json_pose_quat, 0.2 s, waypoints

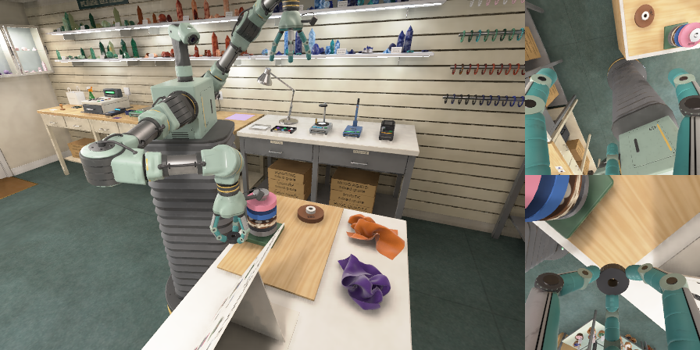R 284 -512 103, 0 0 -100, -7 -100 0, 37, tips 0 -26 146, 23 14 146, -23 12 146. L 452 -31 557, 0 0 -100, 0 -100 0, 142, tips 0 82 147, 71 -41 147, -71 -41 147. Base. Camera 439 -1125 604, -9 89 -44, 100 8 -3
{"right": {"position": [0.284, -0.512, 0.103], "rotation": [0.000, -0.999, 0.037, 0.002], "gripper": 0.037, "thumb": [0.000, -0.026, 0.146], "index": [0.023, 0.014, 0.146], "middle": [-0.023, 0.012, 0.146]}, "left": {"position": [0.452, -0.031, 0.557], "rotation": [0.001, -1.000, 0.000, 0.001], "gripper": 0.142, "thumb": [0.000, 0.082, 0.147], "index": [0.071, -0.041, 0.147], "middle": [-0.071, -0.041, 0.147]}, "base": [0.000, 0.000, 0.000]}

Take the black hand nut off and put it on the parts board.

{"right": {"position": [0.283, -0.515, 0.075], "rotation": [0.001, -0.993, 0.119, 0.003], "gripper": 0.022, "thumb": [0.000, -0.016, 0.142], "index": [0.012, 0.006, 0.141], "middle": [-0.012, 0.006, 0.141]}, "left": {"rotation": [0.000, -1.000, 0.000, 0.000]}}
